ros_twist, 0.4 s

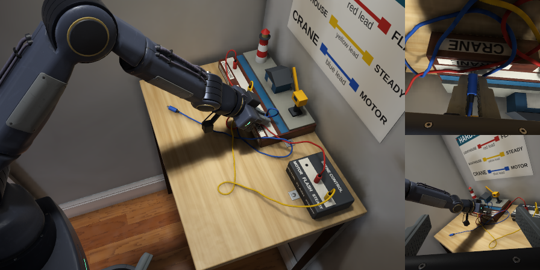R 365 -107 1136, 66 75 -7, 69 -64 -34, 110. L 689 279 859, 72 -2 -70, 3 100 0, 12. Camera 363 -184 1545, 18 55 -81, 94 -34 -2

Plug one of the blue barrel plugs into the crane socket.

right_twist: {linear: {x: -0.001, y: -0.001, z: 0.000}, angular: {x: 0.00, y: 0.00, z: 0.00}}
right_gripper: {position: 0.110}
left_twist: {linear: {x: -0.001, y: -0.001, z: -0.024}, angular: {x: 0.00, y: 0.00, z: 0.00}}
left_gripper: {position: 0.000}
